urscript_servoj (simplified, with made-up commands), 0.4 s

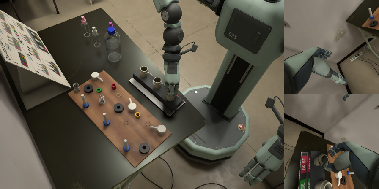R joints 133 36 46 135 30 14 -45, 402 -78 113, 0 0 -100, 71 70 0, 33, tips 12 17 104, 20 63 106, 6 62 105, -8 34 55. L joints 151 55 43 119 60 1 -32, 486 282 215, 0 0 -100, -100 0 0, 81, tips 13 10 103, 18 -89 104, 3 -89 105, -11 -90 102. Torso joints 630. Base. Camera 845 209 827, -39 -40 -83, -73 69 1
right: servoj([2.3154, 0.6349, 0.7990, 2.3622, 0.5174, 0.2395, -0.7917])
right: rq_move(150)
right: set_thumb([0.012, 0.017, 0.104])
right: set_index([0.020, 0.063, 0.106])
right: set_middle([0.006, 0.062, 0.105])
right: set_ring([-0.008, 0.034, 0.055])
left: servoj([2.6381, 0.9609, 0.7499, 2.0831, 1.0491, 0.0122, -0.5504])
left: rq_move(0)
left: set_thumb([0.013, 0.010, 0.103])
left: set_index([0.018, -0.089, 0.104])
left: set_middle([0.003, -0.089, 0.105])
left: set_ring([-0.011, -0.090, 0.102])
set_torso([0.630])
set_base([0.000, 0.000, 0.0000])

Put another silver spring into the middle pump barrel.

right: servoj([2.3148, 0.7427, 0.7308, 2.2115, 0.4838, 0.0915, -0.9928])
right: rq_move(151)
right: set_middle([0.005, 0.061, 0.105])
right: set_ring([-0.008, 0.034, 0.056])
left: servoj([2.6370, 0.9599, 0.7500, 2.0819, 1.0484, 0.0121, -0.5505])
set_base([0.000, 0.000, -0.0002])
